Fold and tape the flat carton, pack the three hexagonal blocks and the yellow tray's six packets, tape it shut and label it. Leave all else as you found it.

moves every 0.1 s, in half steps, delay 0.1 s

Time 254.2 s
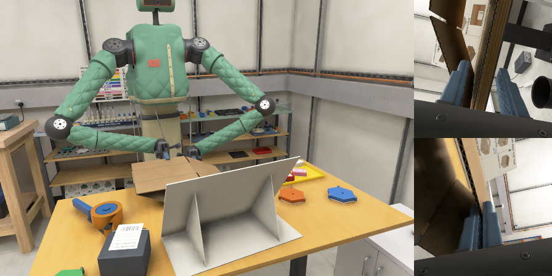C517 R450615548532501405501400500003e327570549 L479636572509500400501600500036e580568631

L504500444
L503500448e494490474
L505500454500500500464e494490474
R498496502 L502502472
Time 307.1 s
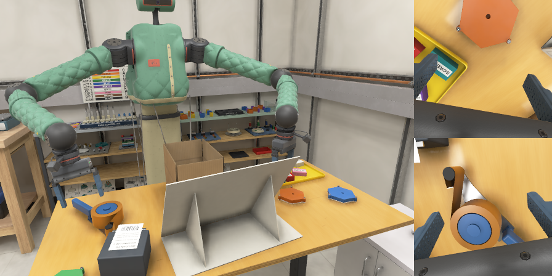C517 R394607437522595479407514467110e298531542 L575610503500600500430500429110e599530626

R439512392450462503500
R462504432466476500500
R484500475
L500498502
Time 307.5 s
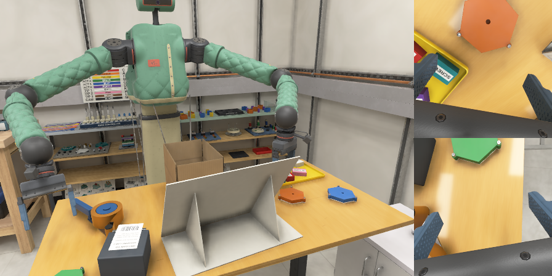C517 R384609419526587459416500446110e297533543 L575610503501600500429500429110e599530626

hold
hold
hold
hold
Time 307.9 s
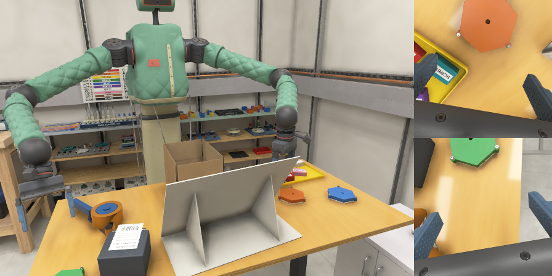C517 R384610419527587458416500446110e297533544 L575610503500600500429500429110e599530626

R502498504 L502498502
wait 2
R502494502
hold
L508516495
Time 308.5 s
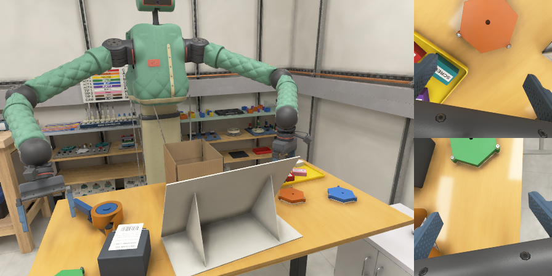C517 R384610419527587458416500446110e297533544 L575610503500600500429500429110e599530626

L523546483
R500498502 L532570474
L534574472
L527570478
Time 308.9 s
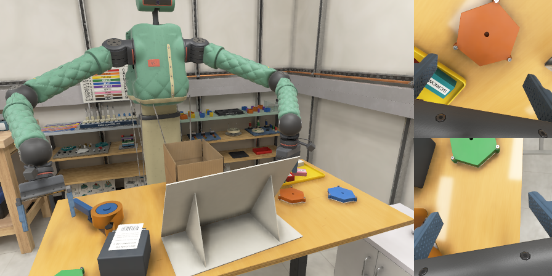C517 R384610419527587458416500446110e297533544 L579619499500600500429500429110e595534622

L517570487e459532457
Re519502487 L510558495
L504542500
L500526504
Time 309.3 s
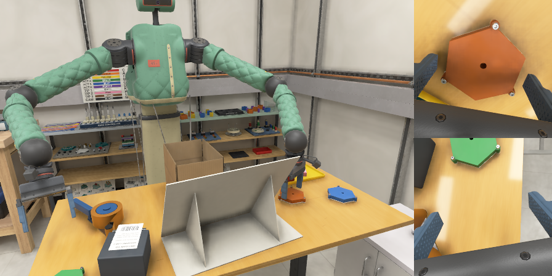C517 R384610419527587458416500446110e296532543 L583635495500600500429500429110e589540617

L500512504
hold
hold
L500498502500500500460
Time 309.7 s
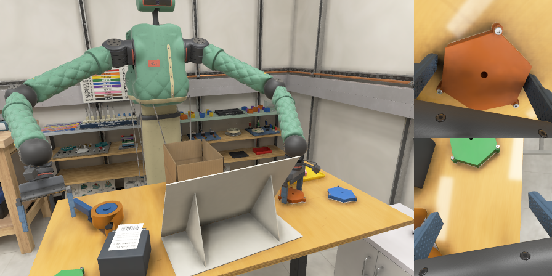C517 R384610419527587458416500446110e297532543 L583637496500600500429500429110e589541617

L500498502500500500460
L500498502500500500460
L500496502500500500490
L500496502500500500490
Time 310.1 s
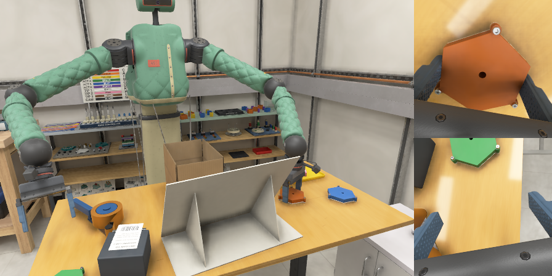C517 R384610419527587458416500446110e297532543 L583638496500600500429501429092e588541617

L500496502500500500490
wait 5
L500446504
L498394504
L486364501498506500500e522448499
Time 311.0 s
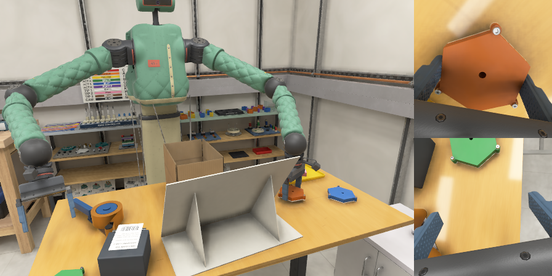C517 R384610419527587458416500446110e297532543 L582631495501600500429501429092e589540617

L468376502500510502500
L444386502500512500500
L422398501502512500500
L404406498502514500500e490472471
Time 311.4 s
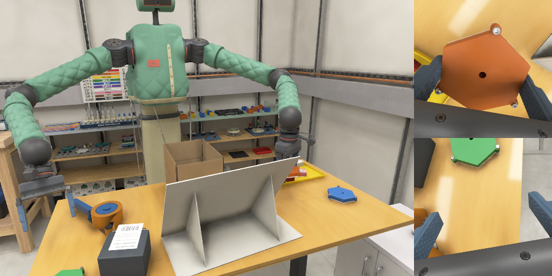C517 R384610419527587458416500446110e297532543 L571605496501600500424501435092e596528620

L400414498500512502500
L396420501500512502500
L394428503500512502500
L388432501500514500500e471486448
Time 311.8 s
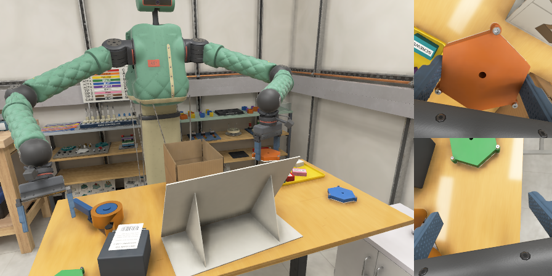C517 R384610419527587458416500446110e297532543 L553591496501600500419500441092e595524617

L386438501500512500500e466488444
L380448500500514500500e460494440
L378458500500512502500e456500441
L376472500502512502500e450502437
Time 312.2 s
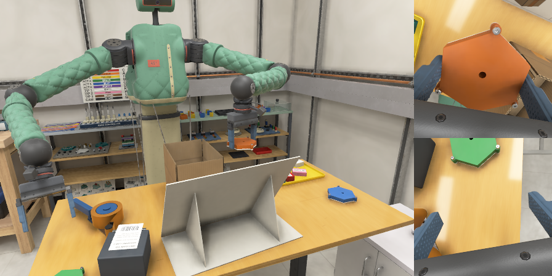C517 R384610419527587458416500446110e297532543 L526578495501600500413500450092e589521606

L376480502502512500500
L372484502500514500500
L376490502498512502500
L388508501500512502500
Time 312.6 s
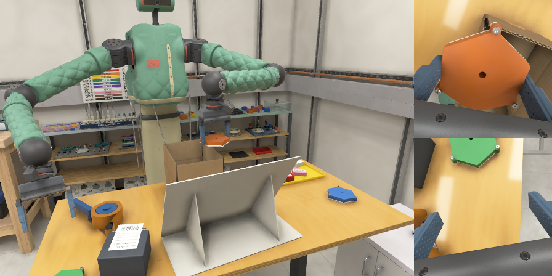C517 R384610419527587458416500446110e297532543 L500576495500600500409500458092e579522595

L408530502500512500500e441524452
L442564504500514500500e454530469
L470592504500512500500e463544484
L492614503500508502500e468560496
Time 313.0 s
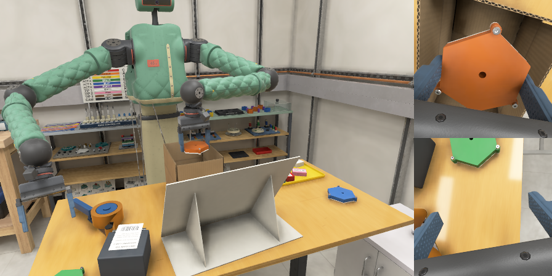C517 R384610419527587458416500446110e297532543 L486585496501600501406501466092e572526590

L500624502e468564500
L502630504498500500500e468562502
L500626504e464560500
L500626504e460560499
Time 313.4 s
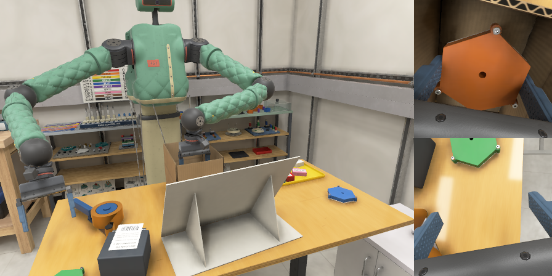C517 R384610419527587458416500446110e297532543 L485611495500600501405500468092e568537591

L502614502e460556499
L502586502e466544496
L502554502
L502522502
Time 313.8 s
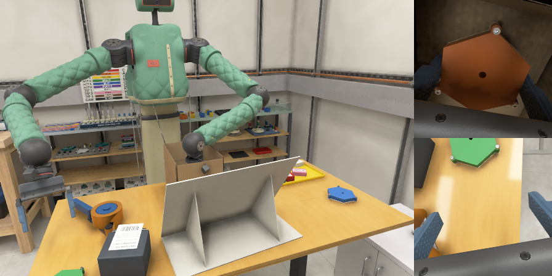C517 R384610419527587458416500446110e297532543 L485633495500600500405500468092e562548592

L502504504500500500514
hold
hold
hold
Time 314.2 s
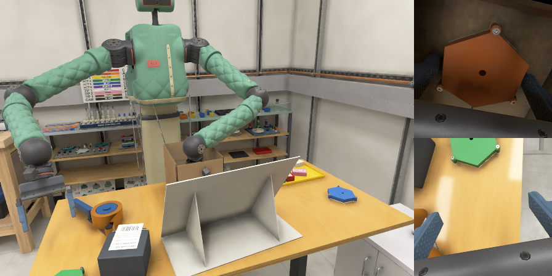C517 R384610419527587458416500446110e297532543 L485635495500600500405500468106e562549593

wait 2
L500440502
L500384502e513456485
L502352500e521438483
L500356504e515440481
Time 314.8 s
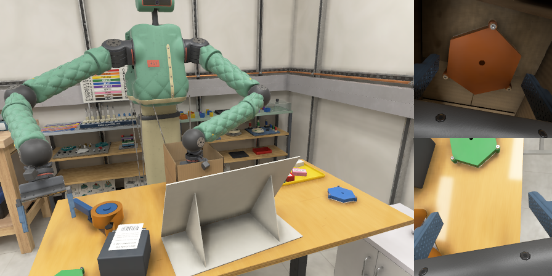C517 R384610419527587458416500446110e297532543 L485621495500600500405500468106e566541592

L500358504e511444481
L502360502e509444481
L508364501498496500500e509446483
L518374503498490500500e511452489
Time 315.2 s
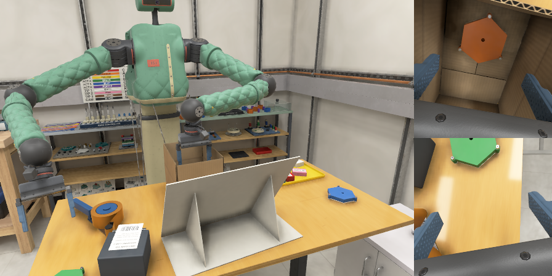C517 R384610419527587458416500446110e297532543 L485596496500600500405500468106e570532590

L549406507498488498500e525464508
L581442511498488498500e538472526
L611478515498488498500e547486543
L633496516496488498500e554492555
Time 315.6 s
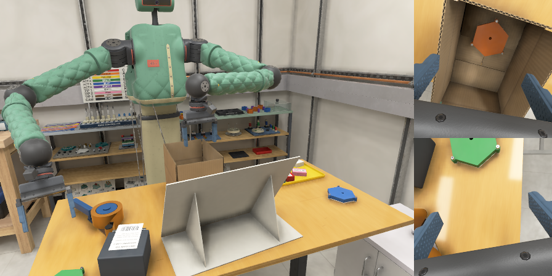C517 R384610419527587458416500446110e297532543 L494577496501600498408500461106e577523594

L639510515496488498500e550500559
L637514515498488498500e544500555
L637520515498488498500e540502556
L633528516496488498500e535504552
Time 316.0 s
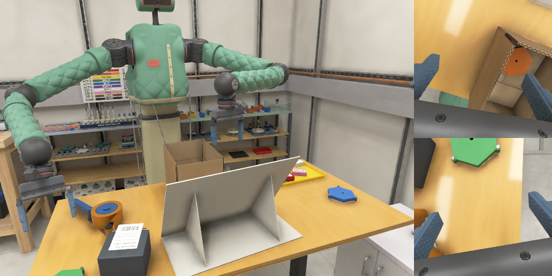C517 R384610419527587458416500446110e297532543 L525578499503600496412500452106e592521611

L633536516496488498500
L631540516496488498500
L633544518498488498500
L633544518498488498503e516510535
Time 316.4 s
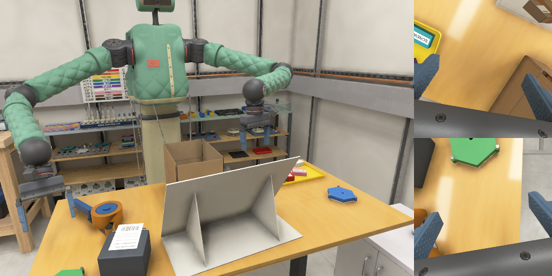C517 R384610419527587458416500446110e297532543 L549585500504600494416500446106e598522620

L631544514496488496500e512506527
L633544514496488496500e510508525
L631546516496488496500e505514520
L631546518498488498500e501518512
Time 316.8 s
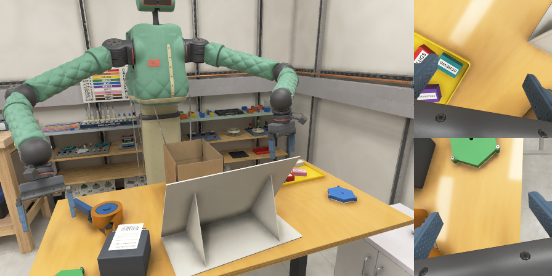C517 R384610419527587458416500446110e297532543 L580596503506599492422500438109e604523632

L629544516498488496500e496518506
L631544516496488496500e496514500
L631546516496488496500
L623540514496488496500
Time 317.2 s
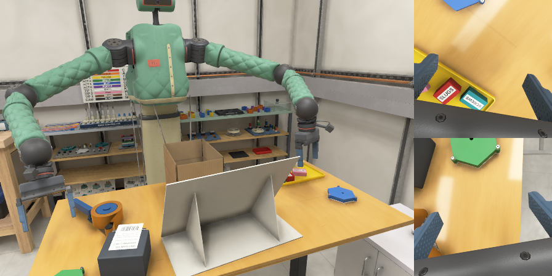C517 R384610419527587458416500446110e297532543 L603605505508599491427500432109e605524635

L577524509
L526508504
L498498502
hold
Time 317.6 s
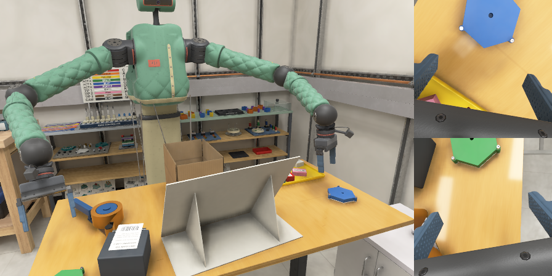C517 R384610419527587458416500446110e297532543 L621611507510599490430500428109e605526637

hold
hold
L498496500
L496496500
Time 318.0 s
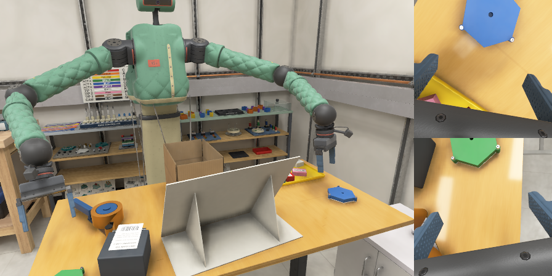C517 R384610419527587458416500446110e297532543 L620611507510599490430500428109e605526637

L496496500
hold
hold
L521526483
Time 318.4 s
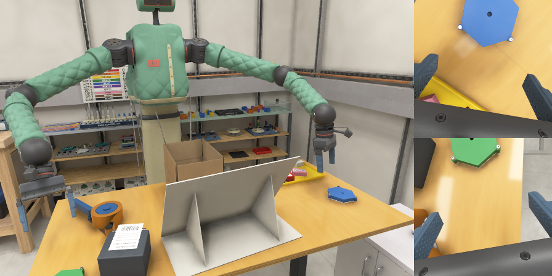C517 R384610419527587458416500446110e297532543 L620611507510599490430500428109e605526636

L544554461
L551570451
L549568453
L534568468e432532406
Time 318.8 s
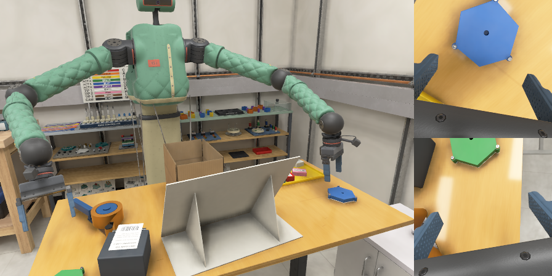C517 R384610419527587458416500446110e297532543 L628622499510599491430500428109e596533622

L519564485e437532420
L510550495e444534437
L502538502e451532449
L500522504
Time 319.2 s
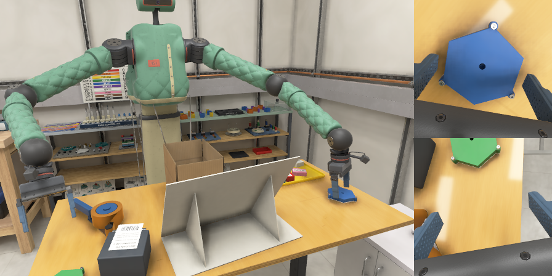C517 R384610419527587458416500446110e296532543 L632634495510599491430500428109e590536616

hold
L500498502
L500496504500500500460
L498496504500500500460
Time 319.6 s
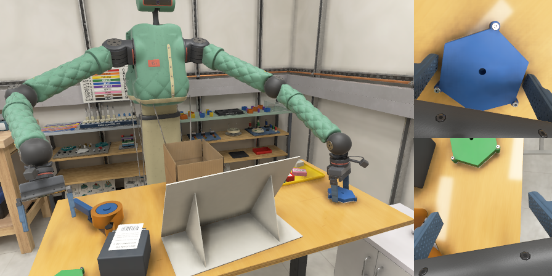C517 R384610419527587458416500446110e297532543 L632637495510599490430500428109e588538615

L498496504500500500460
L500496502500500500460
L500496502500500500490
L498496502500500500490
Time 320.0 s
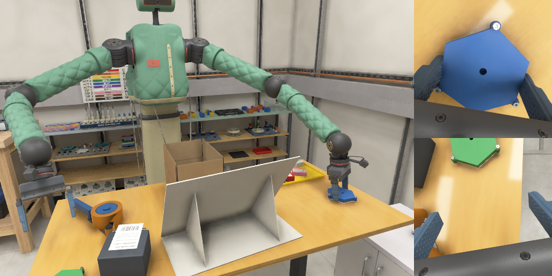C517 R384610419527587458416500446110e296532543 L632637495510599490430500429092e588538615

L498496504500500500490
hold
hold
hold
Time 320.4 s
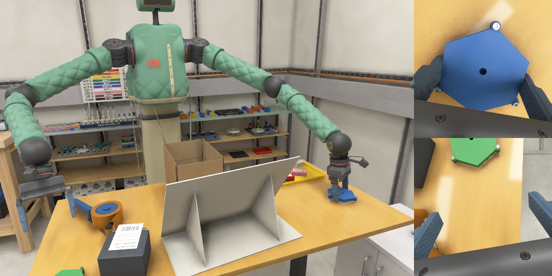C517 R384610419527587458416500446110e297532543 L632637495510599490430500429092e588538615

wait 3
L500496504
hold
hold
L500442504
L494390504500502500500
L478368501498504500500e531450516
L448390501500508502500e520458507
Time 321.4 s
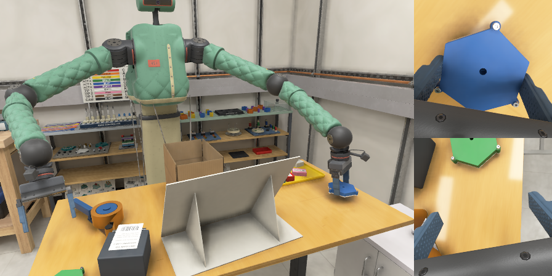C517 R384610419527587458416500446110e297532543 L632627495511599490430501429092e593534619

L416414499500510502500
L390432499500510502500
L376446500500510500500
L372448498500510500500e495494488
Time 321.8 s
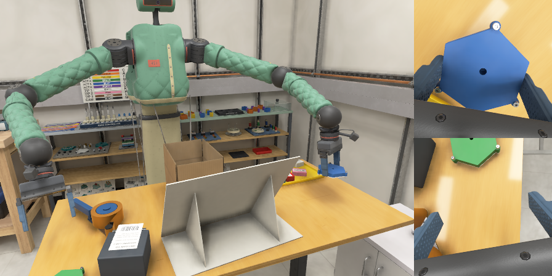C517 R384610419527587458416500446110e296532543 L617609495510599489426500433092e600526626

L366450501500510502500e493492480
L366448501500510502500e490490475
L370448500500510502500
L368448500502512502500
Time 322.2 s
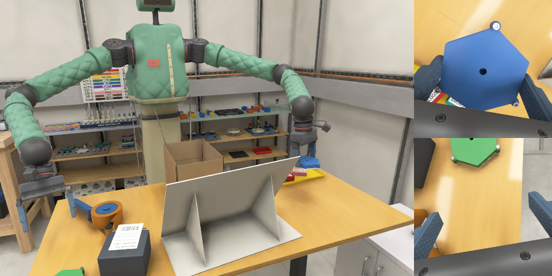C517 R384610419527587458416500446110e297532543 L591599495509599489421500438092e602523627

L370452500502512500500
L368450500500510500500e475496453
L368450500500510500500e473494450
L372450500500510502500e471496448
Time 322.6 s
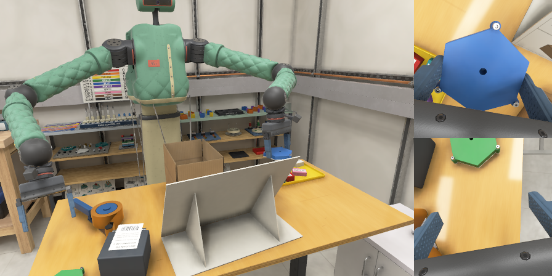C517 R384610419527587458416500446110e297532543 L563590495509599488417501445092e599522622

L370456502500510502500e464502442
L372456500500510502500e460502438
L368462500500510500500e454504433
L368470502500510500500e452504433
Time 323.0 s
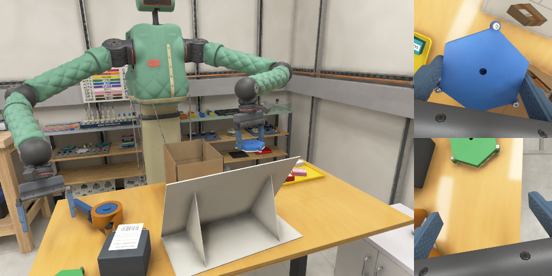C517 R384610419527587458416500446110e297532543 L537580495507599488413500451092e594520614

L368478502500510500500
L366480503500510502500
L368488500500510502500
L372498502500510500500e434514432
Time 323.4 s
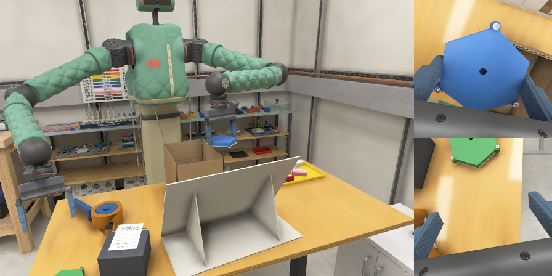C517 R384610419527587458416500446110e297532543 L509576495507599488410501457092e585521602

L396524503500510500500e438520444
L426552503500510500500e450534463
L462590502500510502500e463550484
L486614503498510502500e470558496
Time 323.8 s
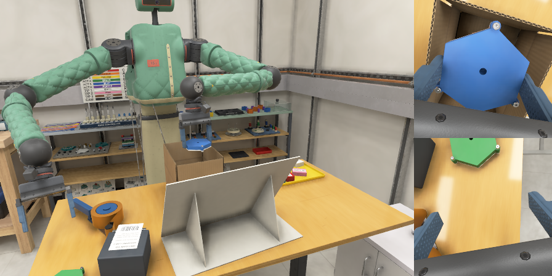C517 R384610419527587458416500446110e297532543 L487581495506599487407501463092e575525592

L500630502e472564502
L502632504e468566502
L502632504e464568502
L502624504e462560498
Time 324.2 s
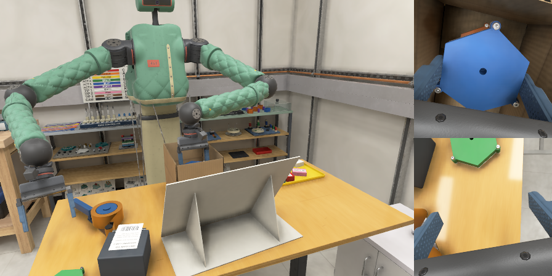C517 R384610419527587458416500446110e297532543 L485607495504599487405500468092e570537593

L502594504
L502556504
L502522502500500500500
L502508504500500500514
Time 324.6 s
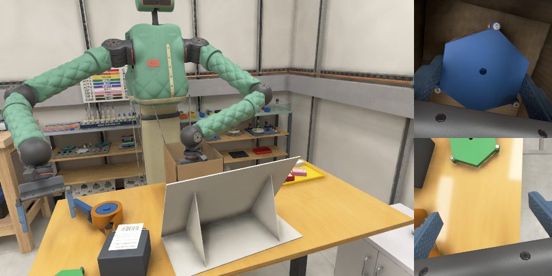C517 R384610419527587458416500446110e297532543 L485627495504599487405500468092e566546595

hold
hold
hold
hold
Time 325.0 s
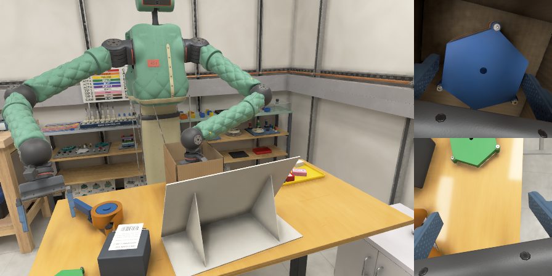C517 R384610419527587458416500446110e297532543 L485629495504599487405500468106e566546595

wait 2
R526514468 L500440502
R550532435 L500384502e511456483
R569542417 L502352500500500500500e517438479
R563542416 L502358502502498500500e511440477
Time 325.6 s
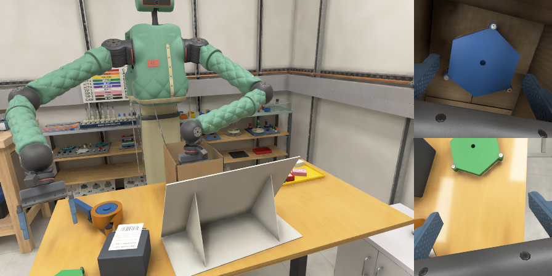C517 R389614412528587458416500445110e306535539 L485617496505599486405500467106e569542595

R563544418498502500500 L500352504502484500500e507442478
R557542424 L503356508504468502500e501450478
R544546443 L515378521504460502500e507464492
R532552466498502502500 L534400534504458502500e518472507
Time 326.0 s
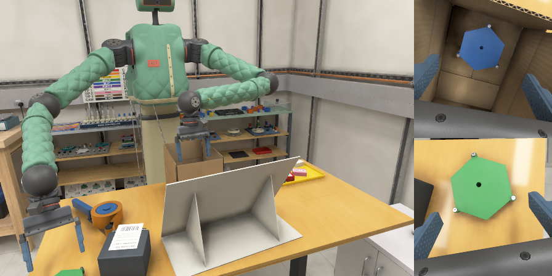C517 R400624394527587458416501446110e333541529 L485589496506599488410500457106e572529592

R515552487 L562432556504456504500e542482535
R506542502500502502460 L585464575504456504500
R499524508500500500460 L604486590504456504500
R503502508498500500460 L606494593504458504500
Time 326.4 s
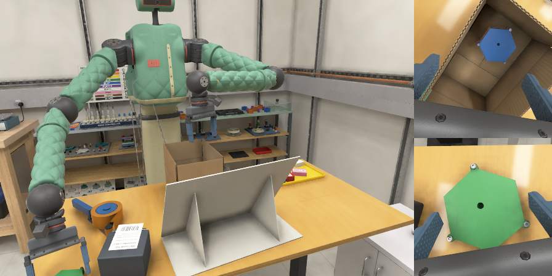C517 R404636389527587458415500447110e351545527 L499574508507600493429500429106e586525605

R496494506498500500460 L610498595504458504500e571502602
R500492506498500500490 L608498593504458504503e567498606
R500494504500500500490 L610498593502456506500e563494612
R500494504500500500490 L608498593502458506500e555494613
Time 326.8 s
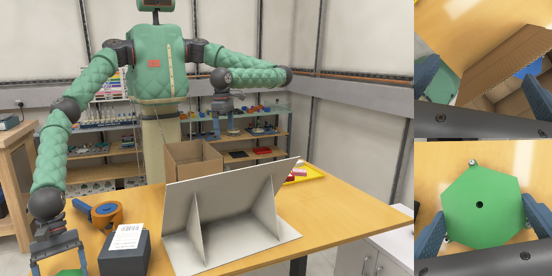C517 R404636389527587458416500446092e351545527 L522573526505600497454500411106e602524629

L608496591502458504500e551486613
L606498591502458504500e543484613
L606496589502458504500e539478616
L598496586502460506500e531476610
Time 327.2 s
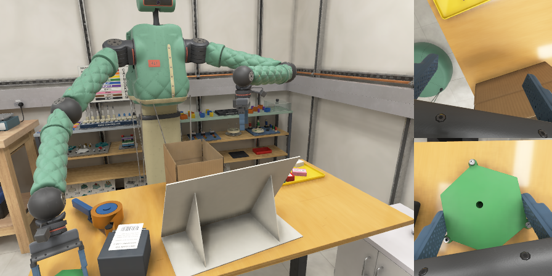C517 R405636389527587458416500446092e352546527 L542573542502600499479499402109e611521648

L564496556500474504500
L523496523
hold
hold
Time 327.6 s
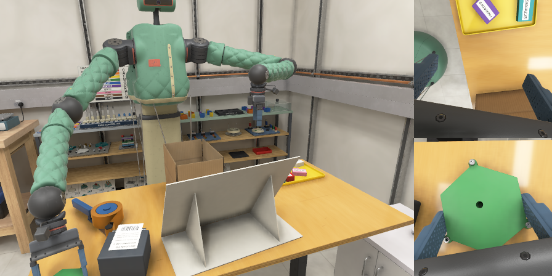C517 R404636389527587458416500446092e352545527 L556573554499600499497499400109e616517666

hold
L498496504
hold
L496496504
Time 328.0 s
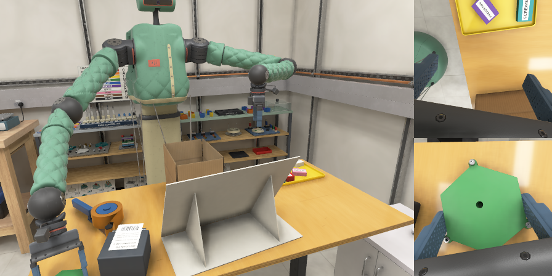C517 R405636389527587458416500446092e353545527 L556573554500600500497500400109e616517666

hold
hold
hold
R498440504
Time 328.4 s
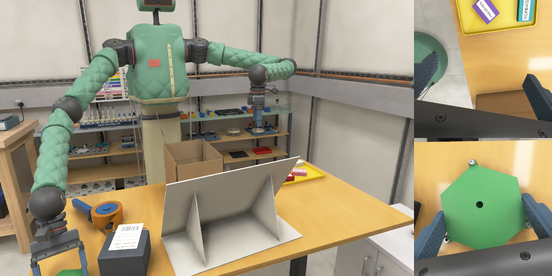C517 R405636389527587458416500446092e353545527 L556573554500600500497500400109e616517666

R500390506498502500500
R507368518498504500500e443452488
R527386540500504500500e453458491
R546408563500504500500
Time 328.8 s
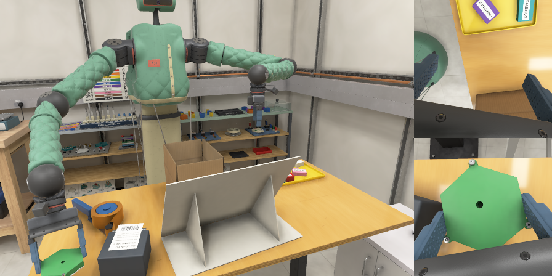C517 R407615393525587457414499448092e335537527 L555573554500600500497500400109e616517666

R561426582502504500500
R572438596502504498500
R574440597500504498500
R573442602500504500500e490488499
